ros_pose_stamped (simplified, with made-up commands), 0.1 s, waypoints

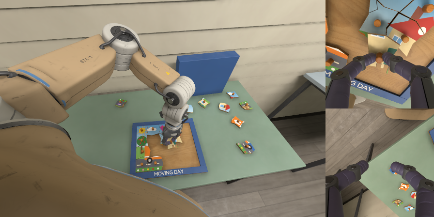R 320 -291 326, 0 0 -100, 0 100 0, 33, tips 0 -25 146, 0 25 146. L 318 137 71, 0 1 -100, 92 -39 -1, 7, tips 0 12 146, 0 -12 147. Base. Head 31 52. Camera 86 39 628, 53 33 -78, 52 -85 0
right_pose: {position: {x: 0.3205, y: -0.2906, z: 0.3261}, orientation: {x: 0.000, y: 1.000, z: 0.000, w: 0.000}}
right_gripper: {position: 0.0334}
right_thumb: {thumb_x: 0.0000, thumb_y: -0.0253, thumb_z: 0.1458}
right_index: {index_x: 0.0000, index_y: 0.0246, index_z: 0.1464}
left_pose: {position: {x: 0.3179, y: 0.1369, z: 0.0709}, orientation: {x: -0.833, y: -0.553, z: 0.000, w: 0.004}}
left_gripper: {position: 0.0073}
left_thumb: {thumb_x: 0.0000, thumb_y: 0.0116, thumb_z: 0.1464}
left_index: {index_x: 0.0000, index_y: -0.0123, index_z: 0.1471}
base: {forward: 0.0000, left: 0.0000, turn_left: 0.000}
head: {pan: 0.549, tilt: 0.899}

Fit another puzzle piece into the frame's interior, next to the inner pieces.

right_pose: {position: {x: 0.3204, y: -0.2917, z: 0.3257}, orientation: {x: 0.000, y: 1.000, z: 0.002, w: -0.006}}
right_gripper: {position: 0.0341}
right_thumb: {thumb_x: 0.0000, thumb_y: -0.0254, thumb_z: 0.1459}
right_index: {index_x: 0.0000, index_y: 0.0255, index_z: 0.1467}
left_pose: {position: {x: 0.3218, y: 0.0960, z: 0.0634}, orientation: {x: -0.893, y: -0.450, z: 0.000, w: 0.002}}
left_gripper: {position: 0.0000}
left_thumb: {thumb_x: 0.0000, thumb_y: 0.0065, thumb_z: 0.1447}
left_index: {index_x: 0.0000, index_y: -0.0044, index_z: 0.1444}
base: {forward: -0.0001, left: 0.0001, turn_left: 0.000}
head: {pan: 0.537, tilt: 0.899}
